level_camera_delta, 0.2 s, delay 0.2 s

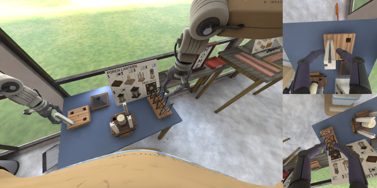R 151 365 290, 0 100 0, -100 0 3, 19, tips 0 -18 146, 0 18 146. L -508 566 237, 0 100 -1, -38 1 92, 34, tips 0 26 146, 0 -25 147. Base. Camera 710, 0 80 60, 100 0 0

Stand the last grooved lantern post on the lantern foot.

R500500500500500500501t500500500i500500500 L500543500501500500485t500491500i500508500 B500500500
